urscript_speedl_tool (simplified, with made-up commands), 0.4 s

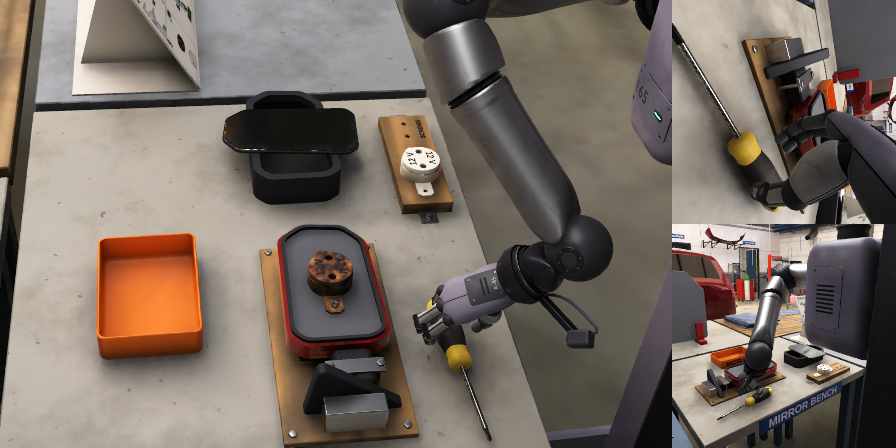R 190 928 861, -9 92 38, -97 0 -23, 46, tips 12 10 104, 20 68 105, 5 69 106, -8 34 55. Base. Camera 969, 4 67 74, 100 -6 0

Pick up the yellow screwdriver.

speedl(in_tool([-0.036, 0.013, -0.021, 0.00, 0.96, 0.00]), a=5)
rq_move(91)
set_thumb([0.000, -0.008, 0.000])
set_index([0.000, 0.009, 0.000])
set_middle([-0.001, 0.006, 0.000])
set_ring([0.000, 0.000, 0.000])
set_base([0.000, 0.000, 0.000])
